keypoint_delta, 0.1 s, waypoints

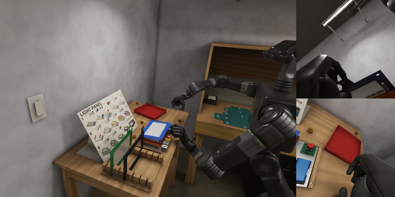R 254 536 1141, 0 100 0, -74 -1 68, 18, tips 17 24 107, 17 70 107, 6 43 74, -10 41 66, -22 39 59. L 173 580 933, -94 -8 33, -4 99 13, 0, tips 17 -39 106, 20 -51 108, 7 -45 63, -10 -43 55, -22 -42 51. Base. Camera 656, 2 37 93, 100 -6 0

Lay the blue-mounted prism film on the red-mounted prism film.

R500500500503500497497500503t500500500i500500500m500500500r500500499l500500500 L500505500501501500501501500t502484490i503516487m500500500r500500500l501502501 B500500501
